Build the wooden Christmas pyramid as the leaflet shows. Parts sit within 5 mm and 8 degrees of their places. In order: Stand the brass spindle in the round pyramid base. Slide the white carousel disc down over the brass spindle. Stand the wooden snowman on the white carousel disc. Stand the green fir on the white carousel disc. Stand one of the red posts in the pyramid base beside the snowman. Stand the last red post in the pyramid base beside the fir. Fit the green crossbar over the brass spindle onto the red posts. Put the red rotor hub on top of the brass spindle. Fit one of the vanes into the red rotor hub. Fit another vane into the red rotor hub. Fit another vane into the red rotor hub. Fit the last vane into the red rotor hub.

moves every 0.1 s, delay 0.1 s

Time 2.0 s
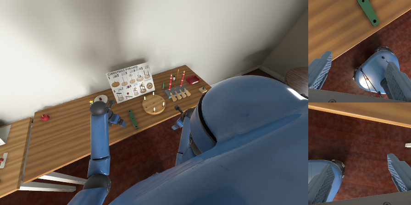C551 R549694356483595528568491572094e538653264 L446668341509598519596497471094e450640256 E462551

hold
R501497506503502504500
R502494515507505510500
R504490524512509515500
R508487531516512518500
R512485537516516517500
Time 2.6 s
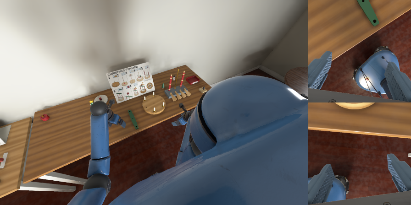C551 R551690364471586543577494564094e537653266 L446668341509598519596497471094e450640256 E462551

R514484539515521513500
R516484540513524509500
R517484541511526507500
R515486536508521504500
R511491528504512501500
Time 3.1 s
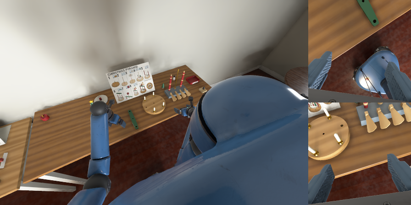C551 R559682386480566573596500527094e539654270 L446668341509598519596497471094e450640256 E462551

R507494517501506500500
R503498506
R501499501
hold
hold
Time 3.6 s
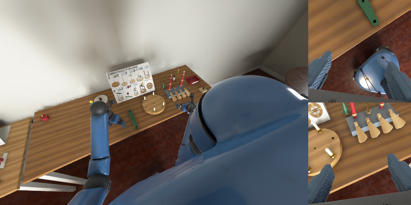C551 R562680392486564575598500519094e541654274 L446668341509598519596497471094e450640256 E462551

hold
hold
B503495495
B508488487
B514479479
B519471472
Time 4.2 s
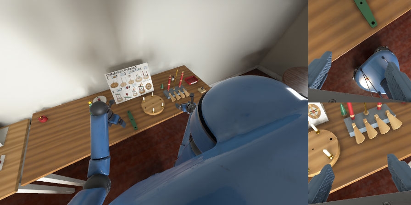C551 R562679393486564575598500519094e542654276 L447667341509598519596497471094e451640258 E462551

B524464465
B527459459
R501502502 B530454454
B531450451
B532448448
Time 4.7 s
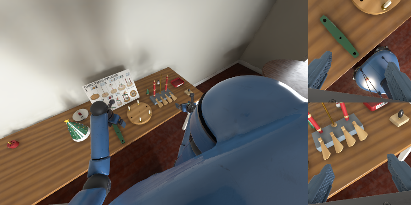C551 R562680392486565575598500519094e541654274 L446668341509598519596497471094e450640256 E462551

B533447447
B533447447
B532449448
B530452451
B528456456
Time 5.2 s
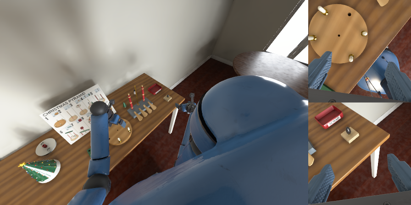C551 R562680391486565575598500519094e541654274 L446668340509598518596497471094e450640255 E462551

B525461462
B521468467
B517475474
B512483482
B506491490
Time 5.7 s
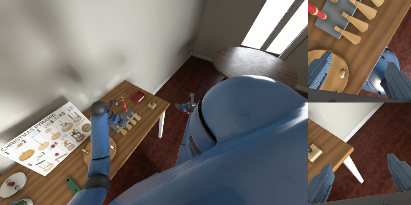C551 R561681391485565575598500519094e540654273 L446668340509598518596497471094e449640255 E462551

hold
hold
L499498496
hold
hold
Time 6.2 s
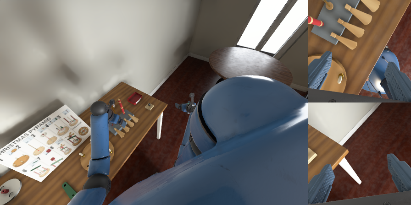C551 R562680392486564575598500519094e541654275 L446667341509598519596497471094e450640257 E462551

R501502503
hold
hold
hold
hold
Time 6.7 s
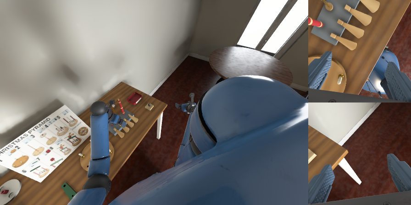C551 R561680392486565575598500519094e540654274 L446668340509598518596497471094e449640255 E462551

L496497504505500499500
L493494510511500497482
L490492512515499496500
L487490514517499496464
L484488516518498496500
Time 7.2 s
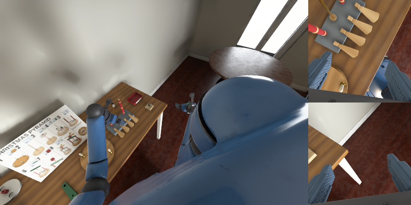C551 R562680392486565575598500519094e541654274 L443665344512594532596497471094e448642252 E462551

L481487519518497496460
L479485524517495496462
L477485529517494496500
L475486536516493497500
L474488539515492498500
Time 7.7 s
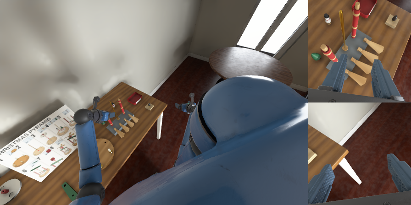C551 R562680392486564575598500519094e541654275 L433658357515577562597499478042e444643249 E462551

L480492535512494499500
L488497527507496499500
L494499515504498500500
hold
hold
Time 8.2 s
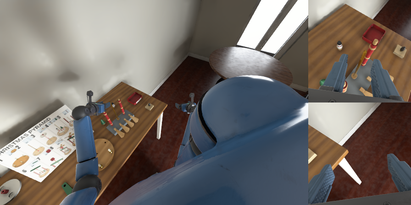C551 R562680392486565575598500519094e541654274 L423655372511564576599499487042e441640255 E462551

hold
hold
hold
L504505500
L508509500
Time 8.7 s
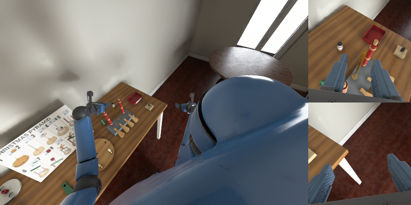C551 R562680392486564575598500519094e541654274 L423655372510564576599500487042e441640255 E462551

L507510502
L505509504
L503506503
hold
hold
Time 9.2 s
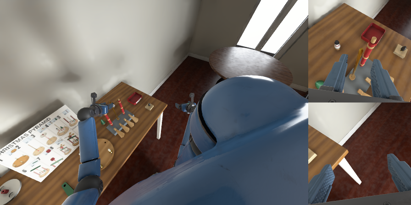C551 R562680392486564575598500519094e541654274 L426659374510564576599500487042e442640254 E462551

L499500500
hold
L500500502
L501507510
L502514518500499500500
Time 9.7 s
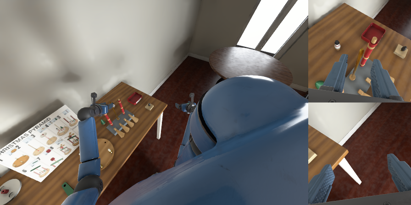C551 R562680392486564575598500519094e541654274 L426660375510564576599500487042e442640255 E462551

L503517521
L503516520
L502513515
L501509510
L501504504
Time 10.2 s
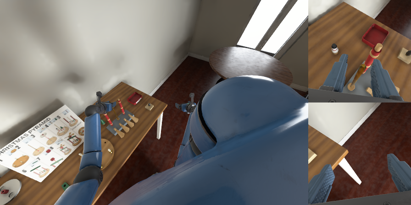C551 R562680392486565575598500519094e541654274 L427668384510564576599500487042e442635262 E462551

hold
L500500499
L500500500499500500460
L500500500499500500460
L500499500500500500460
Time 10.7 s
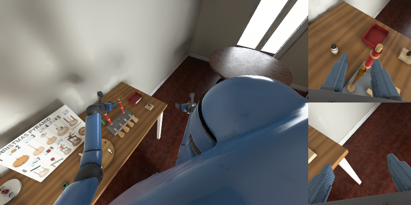C551 R562680392486564575598500519094e541654274 L428669385510564576599500487042e441634263 E462551

hold
hold
L500500500500500500474
hold
hold
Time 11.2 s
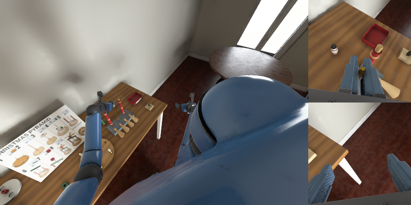C551 R562680392486564575598500519094e541654274 L428669386510564576599500487011e441634263 E462551

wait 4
L500489500
L500479499
L500476498
L501478495500501500500
L502478484501504500500
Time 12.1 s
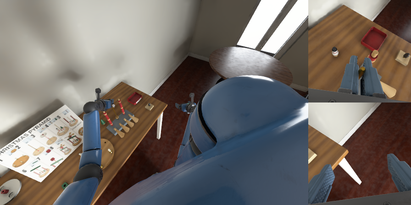C551 R562680392486564575598500519094e541654274 L428661385510565576599500487011e441634263 E462551

L503476471501507500500
L504474462501509500500
L503474456500510500500
L501475453500511500500
L499476453501511499500
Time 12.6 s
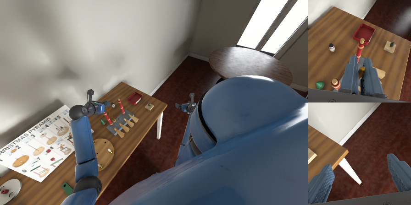C551 R562680392486564575598500519094e541654274 L429648366520564574596500473011e441640254 E462551

L496478452500511499500
L494480452499512500500
L492481452499511500500
L491482454499508500500
L493486462499505500500
